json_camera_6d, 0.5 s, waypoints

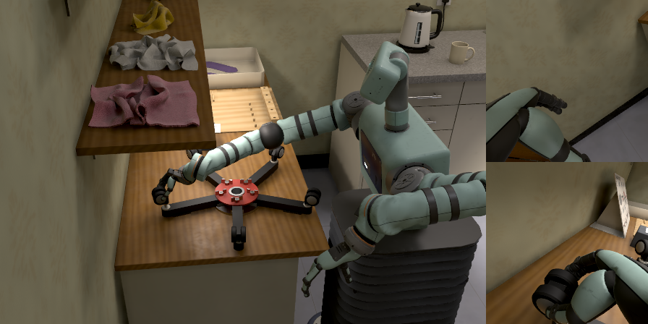R -270 106 1745, -54 80 27, -31 -48 82, 37, tips 13 14 104, 20 64 105, 5 65 105. L 179 259 1107, 0 84 54, 96 -16 24, 81, tips 13 10 103, 18 -89 104, 3 -90 105. Base. Camera 1123, 0 -84 -54
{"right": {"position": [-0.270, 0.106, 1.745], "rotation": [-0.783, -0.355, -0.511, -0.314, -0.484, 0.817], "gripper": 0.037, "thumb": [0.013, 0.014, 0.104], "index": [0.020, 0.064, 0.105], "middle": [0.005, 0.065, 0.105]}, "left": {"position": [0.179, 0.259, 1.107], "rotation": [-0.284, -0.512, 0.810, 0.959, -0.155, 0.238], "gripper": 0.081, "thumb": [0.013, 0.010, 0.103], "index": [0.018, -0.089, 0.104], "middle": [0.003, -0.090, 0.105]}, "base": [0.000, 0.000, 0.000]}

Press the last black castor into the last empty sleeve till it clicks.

{"right": {"position": [-0.269, 0.110, 1.748], "rotation": [-0.782, -0.353, -0.514, -0.318, -0.484, 0.815], "gripper": 0.023, "thumb": [0.018, 0.055, 0.087], "index": [0.018, 0.043, 0.099], "middle": [0.005, 0.045, 0.098]}, "left": {"position": [0.179, 0.259, 1.107], "rotation": [-0.284, -0.512, 0.811, 0.959, -0.155, 0.238], "gripper": 0.081, "thumb": [0.013, 0.010, 0.103], "index": [0.018, -0.089, 0.104], "middle": [0.003, -0.089, 0.105]}, "base": [0.000, 0.000, 0.000]}
